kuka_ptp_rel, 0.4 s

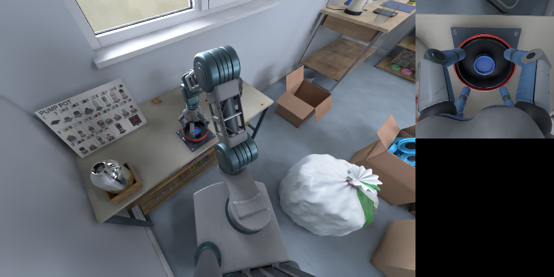R joints -9 -12 26 117 0 37 -55, 548 152 95, 0 0 -100, 24 97 0, 111, tips 0 -65 157, 65 0 157, 0 65 157, -65 0 157. Torso joints 590. Base. Camera 9 153 788, 53 -8 -84, -14 -99 0

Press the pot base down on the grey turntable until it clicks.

PTP_REL {A1 -0.05, A2 -0.07, A3 2.30, A4 0.27, A5 -0.01, A6 -2.59, A7 0.14}
GRIP(111.9)
